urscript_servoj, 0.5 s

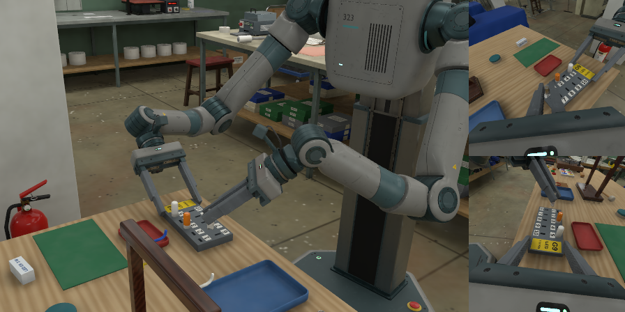R joints 31 24 -17 83 -101 79 -61, 677 -140 23, 18 80 -57, 98 -22 0, 87. L joints 32 12 -27 101 -143 71 -10, 717 9 73, 54 -56 -62, -72 -69 0, 14. Torso joints 711. Camera 1306 641 573, -67 -64 -39, -70 72 2
servoj([0.5427, 0.4200, -0.3026, 1.4427, -1.7585, 1.3872, -1.0733]) # right
rq_move(82) # right
servoj([0.5546, 0.2071, -0.4799, 1.7542, -2.4884, 1.2451, -0.1795]) # left
rq_move(226) # left
set_torso([0.711])

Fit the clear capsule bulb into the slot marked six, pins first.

servoj([0.5444, 0.4196, -0.3039, 1.4407, -1.7593, 1.3880, -1.0725]) # right
rq_move(101) # right
servoj([0.5263, 0.1886, -0.6197, 1.8812, -2.8932, 1.3014, 0.2942]) # left
rq_move(236) # left
